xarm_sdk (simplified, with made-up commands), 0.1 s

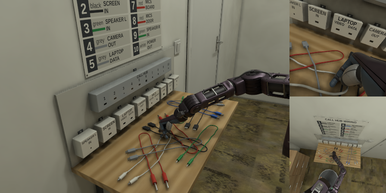R 519 232 871, -18 36 -91, 91 42 0, 0, tips 9 52 96, 19 18 91, 5 39 57, -8 34 51, -18 33 46. Base. Camera -177 650 1422, 83 -40 -40, -46 -89 -5
arm.set_servo_cartesian([519.0, 232.1, 870.5, -179.7, -23.9, 114.9])
arm.set_gripper_position(0)
arm.move_thumb(8.8, 52.2, 96.0)
arm.move_index(19.1, 18.3, 91.3)
arm.move_middle(4.9, 39.5, 56.6)
arm.move_ring(-8.2, 33.5, 50.8)
arm.move_little(-17.8, 33.4, 45.8)
base.move(0.0, 0.0, 0.0)

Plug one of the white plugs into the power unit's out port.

arm.set_servo_cartesian([529.2, 213.7, 891.0, -179.6, -23.9, 113.9])
arm.move_thumb(17.6, 74.3, 81.7)
arm.move_index(21.1, 10.4, 84.3)
arm.move_middle(4.8, 38.6, 55.0)
arm.move_ring(-8.3, 33.6, 49.3)
arm.move_little(-17.8, 34.4, 43.9)
base.move(0.1, 0.0, 0.0)
